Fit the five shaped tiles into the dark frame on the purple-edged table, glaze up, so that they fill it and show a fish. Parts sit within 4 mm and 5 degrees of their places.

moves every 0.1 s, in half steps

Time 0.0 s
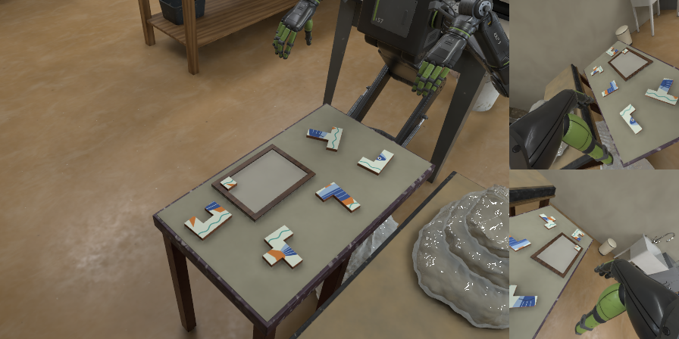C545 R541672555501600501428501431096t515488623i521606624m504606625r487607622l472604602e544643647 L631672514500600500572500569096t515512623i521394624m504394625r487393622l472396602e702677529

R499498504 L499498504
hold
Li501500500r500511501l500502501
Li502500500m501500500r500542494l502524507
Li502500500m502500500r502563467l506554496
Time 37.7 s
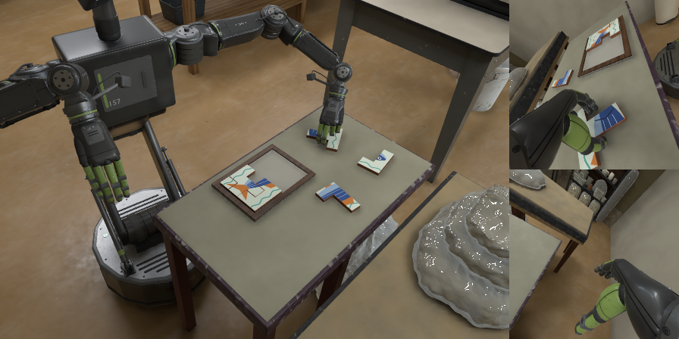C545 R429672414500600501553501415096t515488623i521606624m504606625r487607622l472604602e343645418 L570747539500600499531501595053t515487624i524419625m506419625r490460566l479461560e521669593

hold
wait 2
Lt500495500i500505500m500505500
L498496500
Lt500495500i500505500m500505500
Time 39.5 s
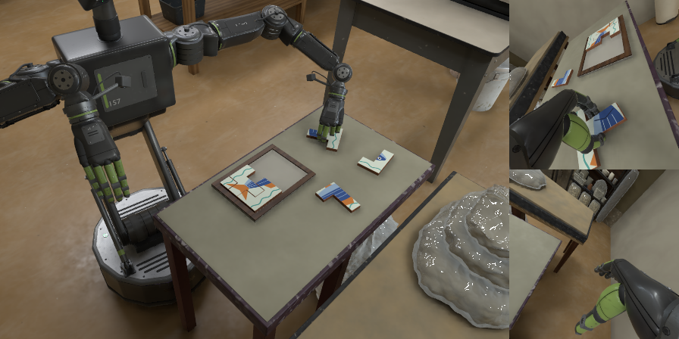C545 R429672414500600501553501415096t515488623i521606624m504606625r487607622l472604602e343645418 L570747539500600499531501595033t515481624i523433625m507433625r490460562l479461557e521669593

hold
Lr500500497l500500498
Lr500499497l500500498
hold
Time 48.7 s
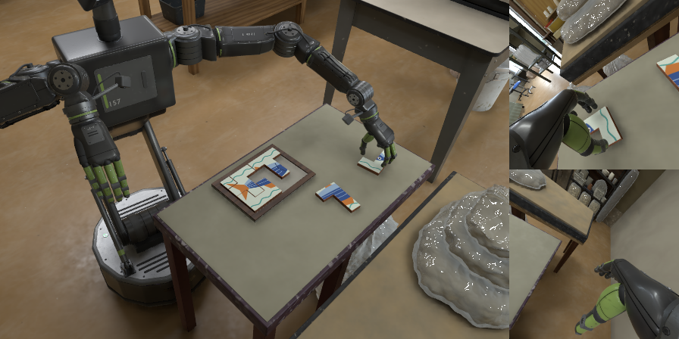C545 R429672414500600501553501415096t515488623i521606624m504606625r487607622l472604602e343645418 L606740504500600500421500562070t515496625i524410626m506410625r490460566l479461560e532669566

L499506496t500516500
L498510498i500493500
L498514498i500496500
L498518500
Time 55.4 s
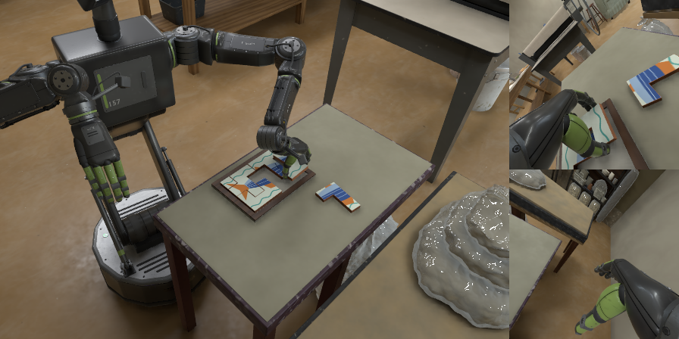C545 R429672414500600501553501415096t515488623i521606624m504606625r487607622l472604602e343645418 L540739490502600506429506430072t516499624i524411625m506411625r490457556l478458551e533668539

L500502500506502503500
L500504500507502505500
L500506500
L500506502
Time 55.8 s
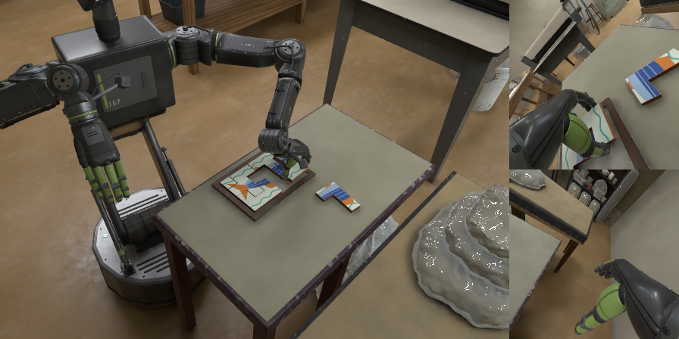C545 R429672414500600501553501415096t515488623i521606624m504606625r487607622l472604602e343645418 L540741490500600509428506431072t516499624i524411625m506411625r490457556l478458551e533668538

L498506502
L498506502t500467497
L498506502
L498506502
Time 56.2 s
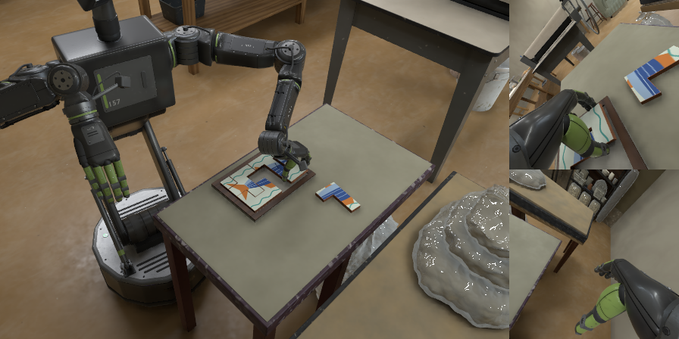C545 R429672414500600501553501415096t515488623i521606624m504606625r487607622l472604602e343645418 L540743490500600509428506431072t514499624i524411625m506411625r490457556l478458551e533669538

L498504500
L498504500
L498504502
hold
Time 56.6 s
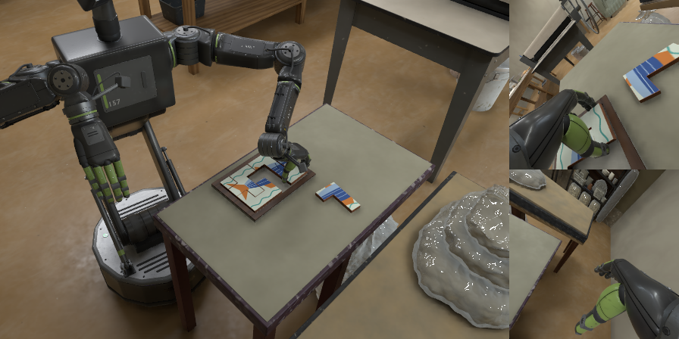C545 R429672414500600501553501415096t515488623i521606624m504606625r487607622l472604602e343645418 L540744490500600509428506431072t514499624i524411625m506411625r490457556l478458551e533670537

hold
L498498500t502470498i499515499m500515497
Lt501487500i499507500m500507499
Lt500501500i500499500m500499500
Lt500502500i500497500m500497500
Lt500504500i500495500m500495500
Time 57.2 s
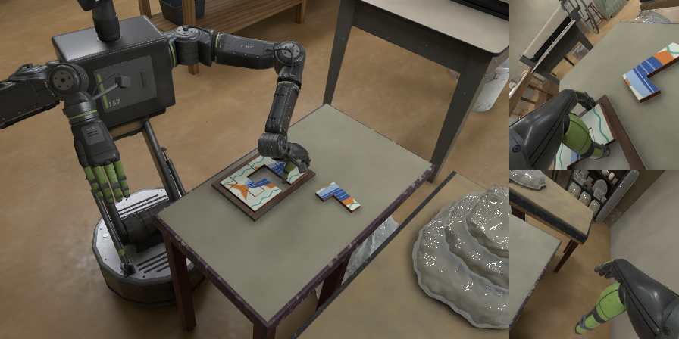C545 R429672414500600501553501415096t515488623i521606624m504606625r487607622l472604602e343645418 L540744490500600509428506431077t514501624i524410625m507409625r490457556l478458551e533670537

Lt500508500i500489500m500489500r500501502l500501501
L500498502i500491500r500502506l501502505
Lt501502500m500495500r500501504l500501504
Lr500503504l501502504
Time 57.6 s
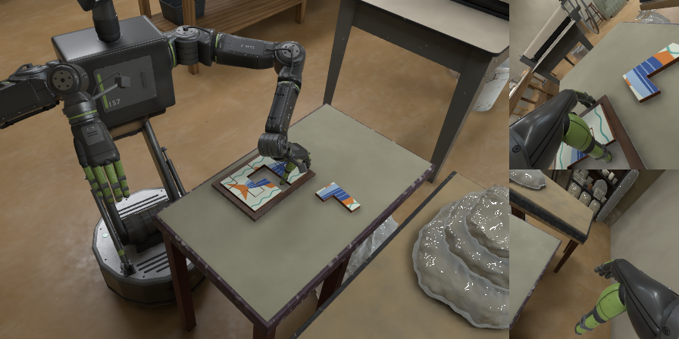C545 R429672414500600501553501415096t515488623i521606624m504606625r487607622l472604602e343645418 L540744490500600509428506431095t515509624i524399625m507399626r490459560l478460555e533670537

L498482502r500502504l501502503
L498462502l501501503
L507454497
L520458489498502500500r500500502l500500501
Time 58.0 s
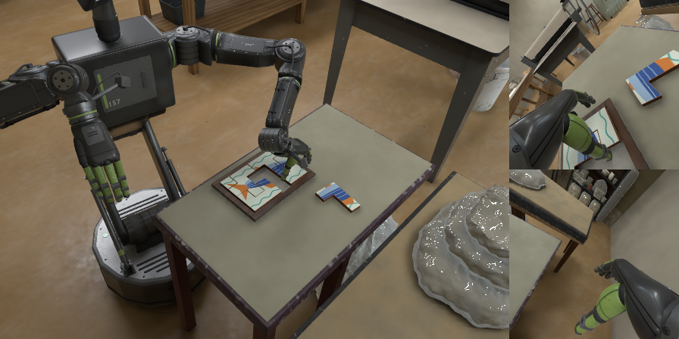C545 R429672414500600501553501415096t515488623i521606624m504606625r487607622l472604602e343645418 L541738489500600509428506431093t515507624i524399625m507399626r490461564l479461558e533668538

L537468479496504499500l500500501e499478496
L553480471496506501500r500499501
L566490463496508501500r500499501
L575496458494508499500
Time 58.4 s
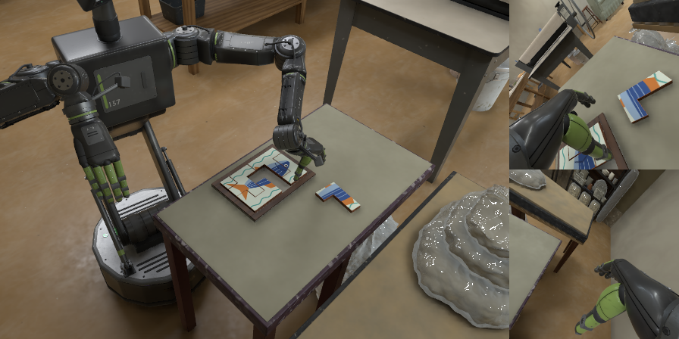C545 R429672414500600501553501415096t515488623i521606624m504606625r487607622l472604602e343645418 L552734483499600506425504434093t515507624i524399625m507399626r490460566l478461559e533665536

L577500456494508499500
L577502456494508499500
L570506462494508499500
L561510466494508499500
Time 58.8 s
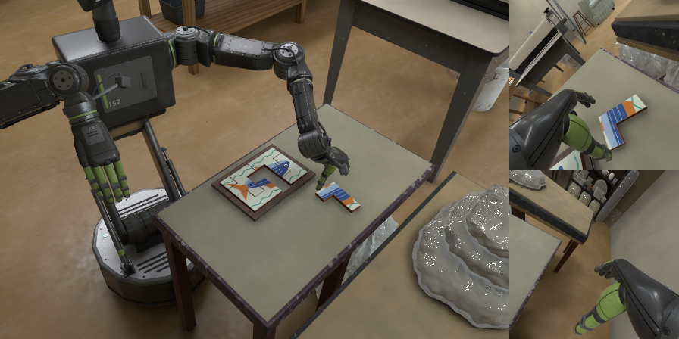C545 R429672414500600501553501415096t515488623i521606624m504606625r487607622l472604602e343645418 L568735474499600503422501438093t515507624i524399625m507399626r490460566l478461559e531667529

L546518474494506499500
L531524482496504497500
L518520490
hold
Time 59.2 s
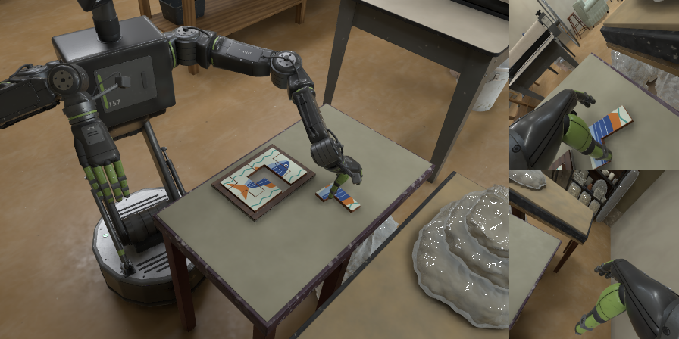C545 R429672414500600501553501415096t515488623i521606624m504606625r487607622l472604602e343645418 L576739469499600500420500441093t515507624i524399625m507399626r490460566l478461559e529671523

hold
hold
L498500502498500500500t500497500i500503500m500502500e501496496
L498502500t500487500i500512500m500511500
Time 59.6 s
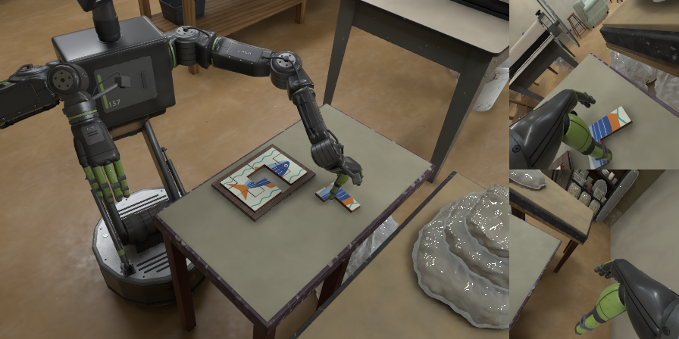C545 R429672414500600501552501415096t515488623i521606624m504606625r487607622l472604602e343645418 L576740469500600500420500441092t515506624i524400625m507400626r490460566l478461559e529670523

L498506500i500512500m500511500
L498508500t500498500i500501500m500501500
L498516500t500488500i499506500m499506499r500500498l500499499
L498518500t500494500i500503500m500503500r500500499l500499500
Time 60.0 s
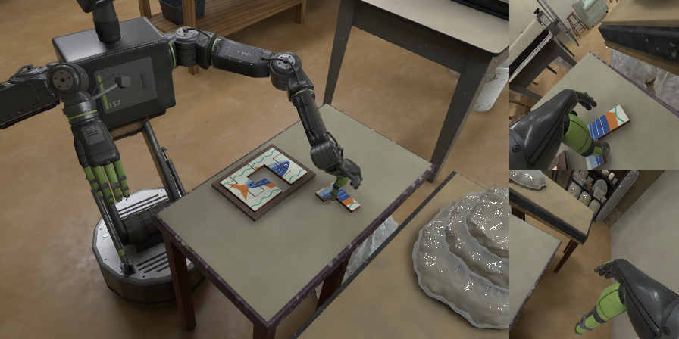C545 R429672414500600501553501415096t515488623i521606624m504606625r487607622l472604602e343645418 L576743469499600499420499441071t515495625i524410626m506408625r490460566l478461559e529671523

L498518502t500486499i500508500m500507499r500500498l501499499
L498514502t500504500i500499500m500501500r500500501l501500501
L498508502
L498504502t500508500
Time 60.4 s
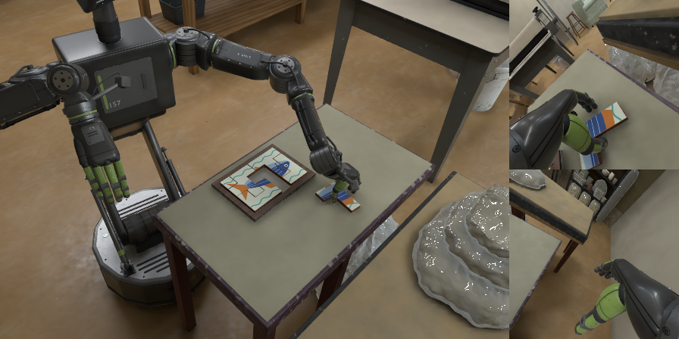C545 R429672414500600501553501415096t515488623i521606624m504606625r487607622l472604602e343645418 L576746469500600499420499441063t515491625i524413626m506413625r490460566l479461559e529673522

Lm500499500
hold
hold
Lt500495500i500504500m500505500
hold
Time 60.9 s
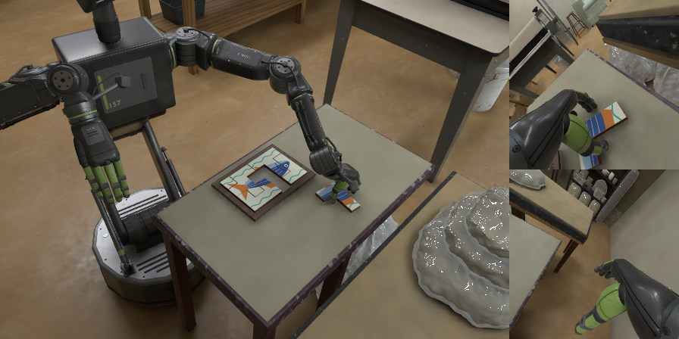C545 R429672414500600501553501415096t515488623i521606624m504606625r487607622l472604602e343645418 L576747469500600499420499441062t515492624i523414626m506415625r490460566l479461559e528674522

Lt500495500i500504500m500505500
Lt500495500i500504500m500505500
Li500504500m500505500
Lt500496500i500505500m500505500
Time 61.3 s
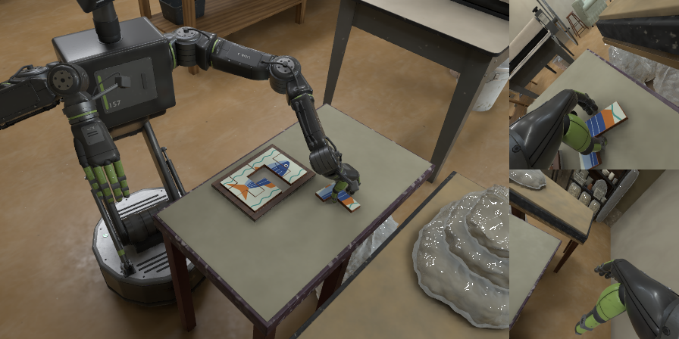C545 R429672414500600501553501415096t515488623i521606624m504606625r487607622l472604602e343645418 L576747469500600499420499441051t515486624i523420626m506421625r490460566l479461559e528674522

Lt500496500i500505500m500505500
Lt500496500i500505500m500505500
Lt500496500i500505500m500505500
Lt500496500i500506500m500505500
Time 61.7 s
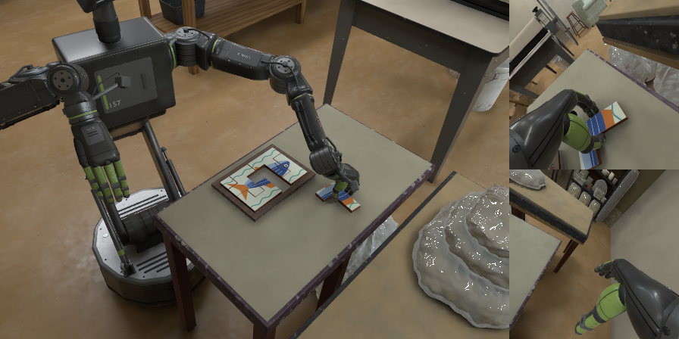C545 R429672414500600501553501415096t515488623i521606624m504606625r487607622l472604602e343645418 L576747469500600499420499441040t515482624i523426626m506428625r490460566l479461559e528674522

Lt500496500i500506500m500505500
Lt500496500i500506500m500505500
Lt500501500i500503500m500499500
Lt500490498i500505498m500504498r500500499l500500499
Lt501479495i499509497m500509496r500500497l500500497
Lt502471492i499513496m499513495
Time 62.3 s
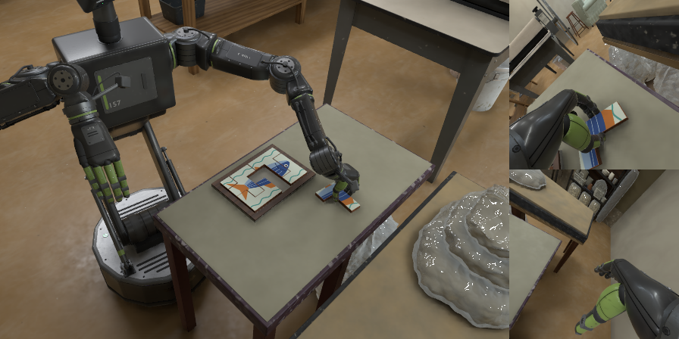C545 R429672414500600501553501415096t515488623i521606624m504606625r487607622l472604602e343645418 L576747469499600499420499441034t515479624i524431625m506430625r490460565l479461558e528674522

Lt502473492r500500497l501500497
Lt502473492i498514497m499513496r500500497
Lm500513496l501499498
L500494502r500500497l500500498
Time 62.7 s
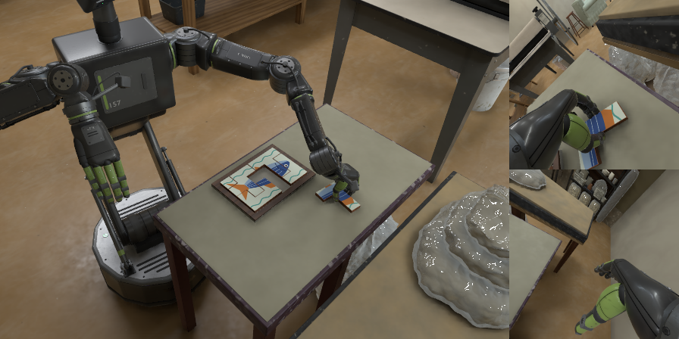C545 R429672414500600501553501415096t515488623i521606624m504606625r487607622l472604602e343645418 L576747469500600499420499441033t515478624i523431626m506431625r490460561l479460555e528674522

hold
Lt503473492r500499497l500500498
hold
hold
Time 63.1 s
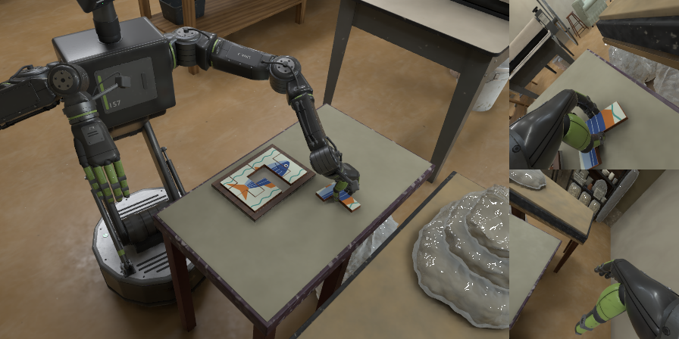C545 R429672414500600501553501415096t515488623i521606624m504606625r487607622l472604602e343645418 L576746469500600499420499441033t515478624i523431626m506431625r490459558l479460553e529673522

L498478502r500499499l500499499
L496462501
L483452506
L468454510r499499499l500499499
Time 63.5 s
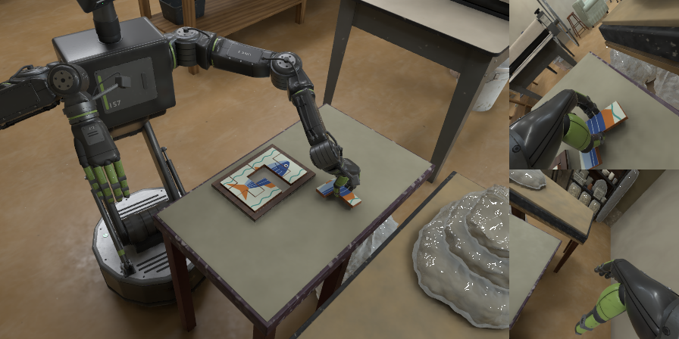C545 R429672414500600501553501415096t515488623i521606624m504606625r487607622l472604602e343645418 L575741469500600499420499441033t516478624i523431626m506431625r490458557l478459552e530670524

L447464517500496500500
L428478522502494500500
L415488528502494500500e506486527
L407492531502494502500
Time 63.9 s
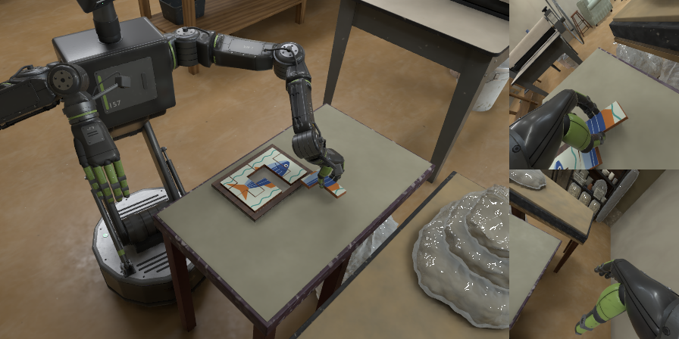C545 R429672414500600501553501415096t515488623i521606624m504606625r487607622l472604602e343646418 L561736474500600500422500438033t516478624i523431626m506431625r490458556l478458551e532667531

L403496531502492502500
L403498531502492502500
L402502533502492502500
L405502531502494502500
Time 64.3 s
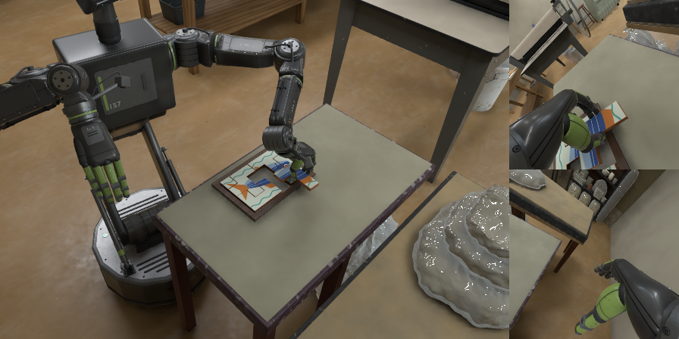C545 R429672414500600501553501415096t515488623i521606624m504606625r487607622l472604602e344646418 L541735481500600501425500434033t516478624i523431626m506431625r490458556l478458551e532667536

L413504528502494502500e499498494
Re498494500 L428508522502494502500e498486486
L447514517e498490488
L462518513502498502500e499504492
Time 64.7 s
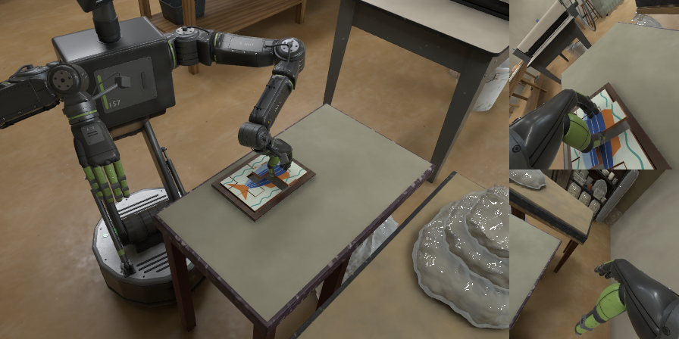C545 R429672414500600501552501415096t515488623i521606624m504606625r487607622l472604602e343645418 L525738486499600501427500431033t516478624i523431626m506431625r490458556l478458551e532666534

L481508507e499504494
L493502503
hold
hold
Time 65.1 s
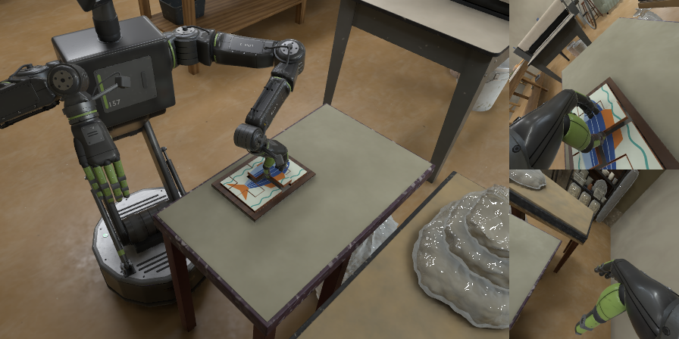C545 R429672414500600501553501415096t515488623i521606624m504606625r487607622l472604602e343645418 L523739486498600502428500431033t516478624i523431626m506431625r490458556l478458551e532666533

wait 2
L498498500
L496500497500498500500
L497502495
L498502498
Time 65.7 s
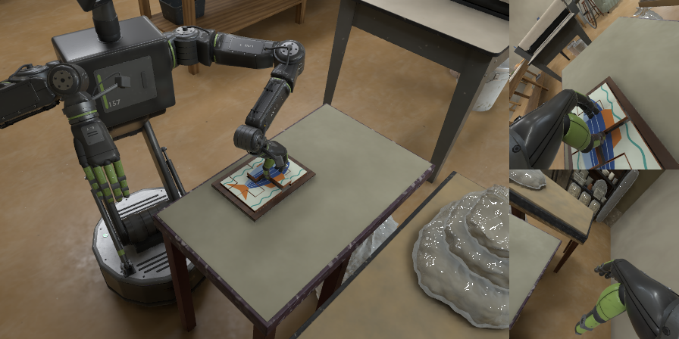C545 R429672414500600501553501415096t515488623i521606624m504606625r487607622l472604602e343645418 L523740486498600502428500430033t516478624i523431626m506431625r490458556l478458551e532667532

L498504500
L500504502
L500502502
L498502502
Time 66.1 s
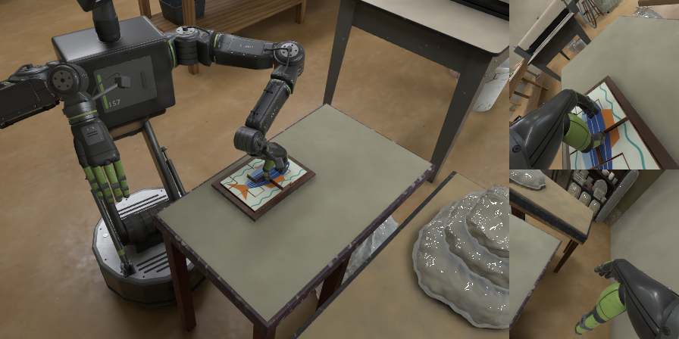C545 R429672414500600501553501415096t515488623i521606624m504606625r487607622l472604602e343645418 L523741486498600502428500430033t516478624i523431626m506431625r490458556l478458551e532667532

L498502502
hold
hold
hold
Lt501486497i499507498m500507498
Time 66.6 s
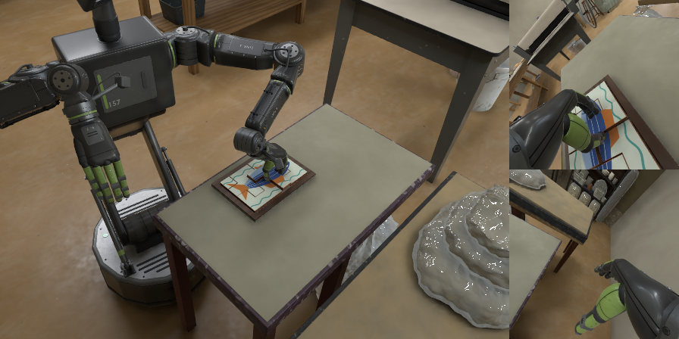C545 R429672414500600501553501415096t515488623i521606624m504606625r487607622l472604602e343645418 L523742486498600502428500430033t516478624i523431626m506431625r490458556l478458551e532668532

Lt500501500i500501500m500501500
Lt500502500i500498500m500498500
Lt500503500i500496500m500496500
Lt500508500i500488500m500489500r500501502l500501501
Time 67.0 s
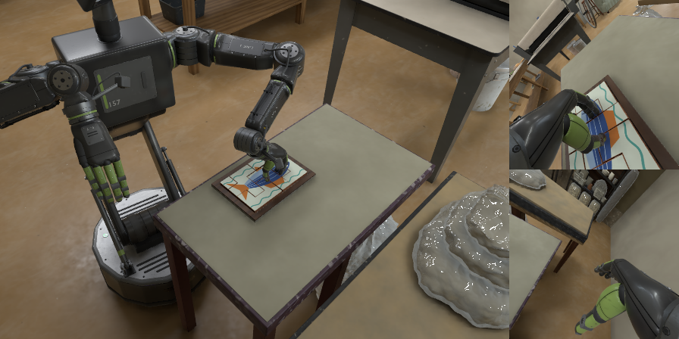C545 R429672414500600501553501415096t515488623i521606624m504606625r487607622l472604602e343645418 L523742486498600502428500430038t515481624i523429626m506428625r490458556l478458551e532668532

Lm500490500r501503503l501503503
Lt500505500r500501506l501502505
Lt500501500r500500504
Lr500500503l500500502
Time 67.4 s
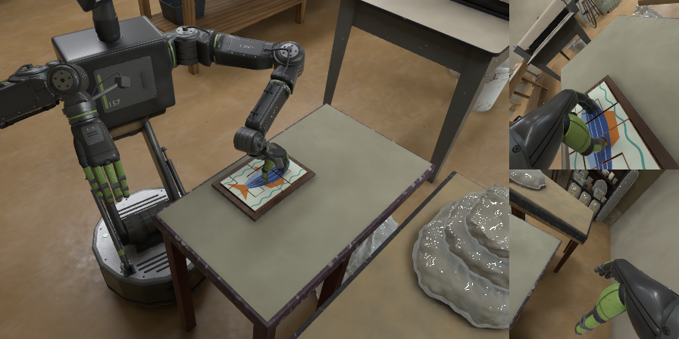C545 R429672414500600501553501415096t515488623i521606624m504606625r487607622l472604602e343645418 L523742486498600502428500430055t515488624i524418626m507419625r490459562l479461556e532668532

Lr500500502l500500502
L498488502r500500502
L498466502r500500502l500500502e500478502
L502458502r500500502e499468504
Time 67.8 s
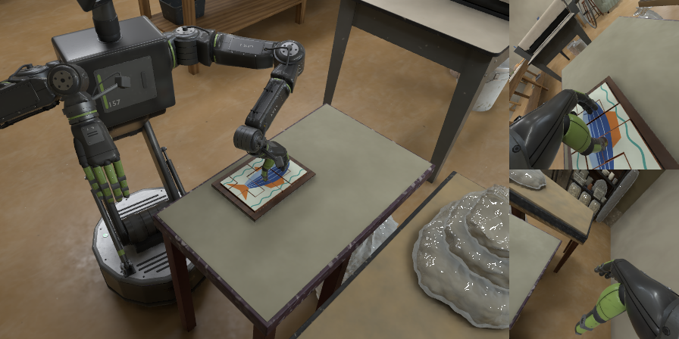C545 R429672414500600501553501415096t515488623i521606624m504606625r487607622l472604602e343645418 L523739486498600502428500430055t515488624i524418626m507419625r490460564l478461558e532666532

L505468505r500500502l501500502e498472502
L511468510e500478512
L516452512e499464518
L522436515e498454526
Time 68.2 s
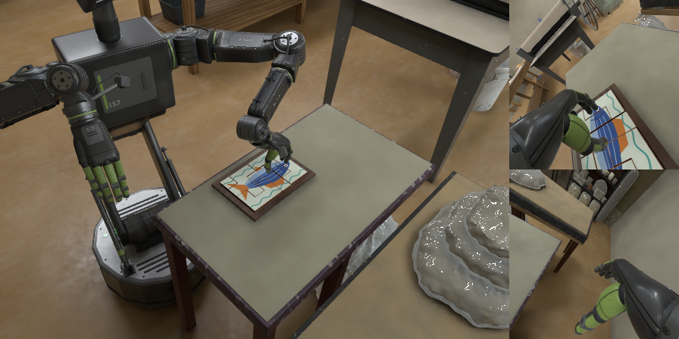C545 R429672414500600501553501415096t515488623i521606624m504606625r487607622l472604602e343645418 L525731487498600502428500430055t515488624i524418626m507419625r490460566l479461560e532659536

L526418518e495448532
L525414520e493446533
L522420517e492454529
L516434512e491462521
